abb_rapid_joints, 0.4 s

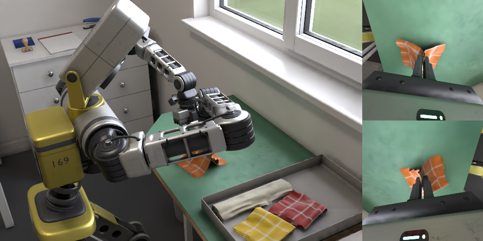R joints 103 26 -104 106 -79 73 165, 398 -40 71, 0 10 -100, -100 -5 0, 7. L joints 109 30 -112 111 105 -59 -12, 393 39 70, 1 -25 -97, 100 5 0, 5. Torso joints 300. Base. Camera -151 -1078 875, 35 79 -50, 90 -43 -5
T_ROB_R: MoveAbsJ [103.2,25.6,-104.4,106.0,-79.4,73.1,164.6], vmax, fine, tool0;
T_ROB_R: g_MoveTo 6.6;
T_ROB_L: MoveAbsJ [109.0,29.8,-112.2,110.9,104.6,-58.9,-12.0], vmax, fine, tool0;
T_ROB_L: g_MoveTo 4.5;
Set_torso [300.0];
Set_base [0.0,0.0,0.0];

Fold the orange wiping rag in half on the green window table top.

T_ROB_R: MoveAbsJ [106.5,26.2,-101.5,106.1,-75.1,77.0,163.5], vmax, fine, tool0;
T_ROB_R: g_MoveTo 4.1;
T_ROB_L: MoveAbsJ [113.1,30.1,-109.8,111.0,109.5,-62.3,-11.9], vmax, fine, tool0;
T_ROB_L: g_MoveTo 6.6;
